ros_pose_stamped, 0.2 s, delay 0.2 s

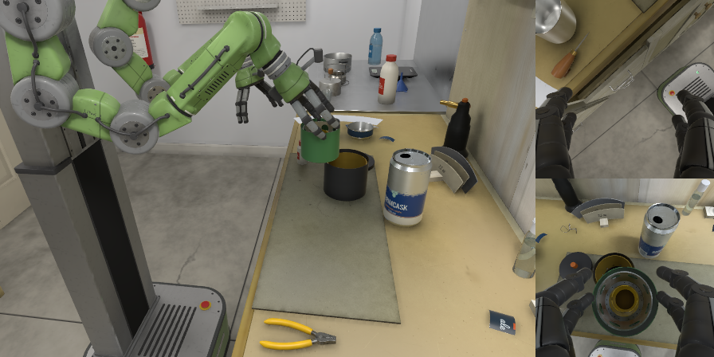R 592 -39 209, 64 8 -77, 13 -99 0, 80, tips 18 -49 147, 18 48 147, -18 50 147, -18 -50 147. L 369 337 87, 31 -12 -94, -67 -73 -12, 126, tips 18 74 147, 18 -74 147, -18 -74 147, -18 74 147. Base. Camera 608 -850 531, -16 85 -50, 99 16 -4
right_pose: {position: {x: 0.5924, y: -0.0393, z: 0.2094}, orientation: {x: -0.938, y: -0.060, z: -0.342, w: 0.022}}
right_gripper: {position: 0.0805}
right_thumb: {thumb_x: 0.0184, thumb_y: -0.0486, thumb_z: 0.1469}
right_index: {index_x: 0.0184, index_y: 0.0479, index_z: 0.1469}
right_middle: {middle_x: -0.0184, middle_y: 0.0500, middle_z: 0.1467}
right_ring: {ring_x: -0.0184, ring_y: -0.0501, ring_z: 0.1466}
left_pose: {position: {x: 0.3686, y: 0.3366, z: 0.0875}, orientation: {x: -0.916, y: 0.364, z: -0.168, w: 0.001}}
left_gripper: {position: 0.1261}
left_thumb: {thumb_x: 0.0184, thumb_y: 0.0740, thumb_z: 0.1466}
left_index: {index_x: 0.0184, index_y: -0.0741, index_z: 0.1465}
left_middle: {middle_x: -0.0184, middle_y: -0.0741, middle_z: 0.1465}
left_ring: {ring_x: -0.0184, ring_y: 0.0741, ring_z: 0.1465}
base: {forward: 0.0000, left: 0.0000, turn_left: 0.000}

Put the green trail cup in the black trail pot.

right_pose: {position: {x: 0.5828, y: -0.0139, z: 0.2093}, orientation: {x: -0.937, y: -0.072, z: -0.341, w: 0.026}}
right_gripper: {position: 0.0808}
right_thumb: {thumb_x: 0.0184, thumb_y: -0.0487, thumb_z: 0.1469}
right_index: {index_x: 0.0184, index_y: 0.0483, index_z: 0.1468}
right_middle: {middle_x: -0.0184, middle_y: 0.0370, middle_z: 0.1467}
right_ring: {ring_x: -0.0184, ring_y: -0.0371, ring_z: 0.1466}
left_pose: {position: {x: 0.3686, y: 0.3364, z: 0.0875}, orientation: {x: -0.916, y: 0.364, z: -0.168, w: 0.001}}
base: {forward: -0.0001, left: 0.0001, turn_left: 0.000}
